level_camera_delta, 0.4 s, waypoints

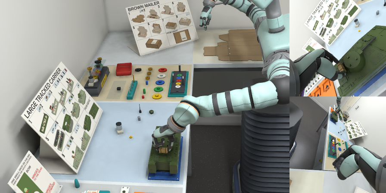R 266 716 1842, 0 100 0, -65 0 -76, 0, tips 18 37 68, 15 40 104, 5 36 62. L -5 819 989, 0 100 0, 99 0 -16, 15, tips 13 -20 104, 13 -58 105, 5 -37 54. Base. Camera 919, -4 52 85, 100 9 0

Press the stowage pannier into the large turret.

R500500500499500500500t499500500i500500501m500500500 L501508501499499500486t505460481i506537480m500499500 B500500500
